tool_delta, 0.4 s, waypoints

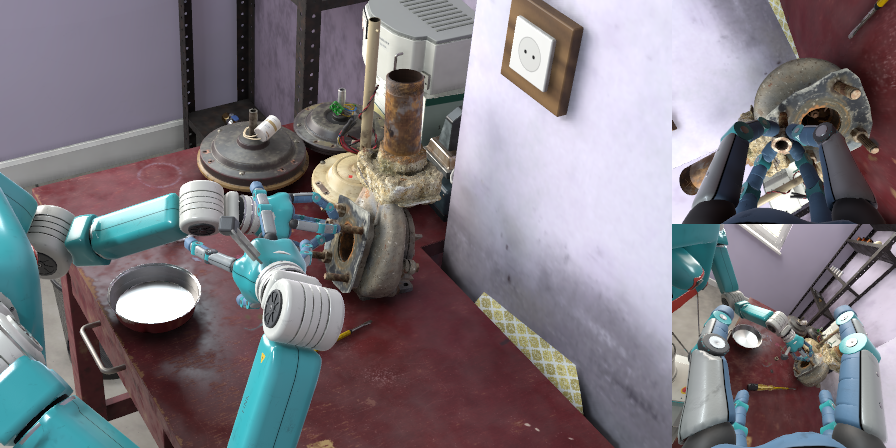R -65 850 1079, -32 29 90, 94 19 27, 126, tips 0 -73 123, 72 0 123, 0 72 123, -72 0 123. L 40 1076 1423, 92 31 25, -14 84 -52, 16, tips 0 12 122, 16 0 122, 0 -17 123, -15 0 123. Camera 1227, 3 60 80, 100 -5 0

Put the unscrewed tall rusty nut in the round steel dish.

R500500500 L487516433474512505485t500497498i489497495m500516492r511497494
